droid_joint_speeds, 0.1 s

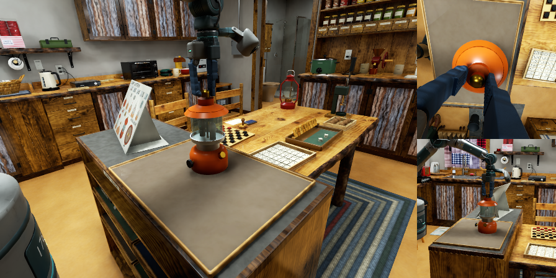R joints -7 40 74 -1 66 107, 678 79 269, -1 -1 -100, 99 -16 -1, 36. Torso joints 289. Camera 251 -470 388, 56 74 -37, 79 -61 -5

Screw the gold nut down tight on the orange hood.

[-0.05, 0.02, -0.02, 0.01, 0.04, -2.05, 0.60, 0.000]
